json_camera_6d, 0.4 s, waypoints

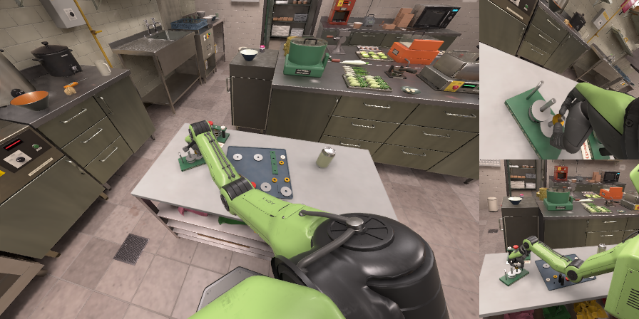R -212 -38 798, 9 60 80, -70 -54 48, 9, tips 17 29 107, 18 63 108, 6 45 63, -10 43 56. Head -28 49. Camera 633, 0 -66 -75
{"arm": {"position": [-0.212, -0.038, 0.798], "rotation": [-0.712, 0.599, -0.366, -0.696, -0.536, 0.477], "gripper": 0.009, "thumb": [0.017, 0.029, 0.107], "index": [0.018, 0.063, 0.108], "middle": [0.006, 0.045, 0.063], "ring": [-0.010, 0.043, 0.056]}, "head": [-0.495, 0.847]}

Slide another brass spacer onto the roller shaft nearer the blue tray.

{"arm": {"position": [-0.212, -0.038, 0.799], "rotation": [-0.713, 0.599, -0.365, -0.696, -0.536, 0.478], "gripper": 0.015, "thumb": [0.017, 0.025, 0.108], "index": [0.017, 0.068, 0.109], "middle": [0.006, 0.045, 0.064], "ring": [-0.010, 0.043, 0.056]}, "head": [-0.494, 0.847]}
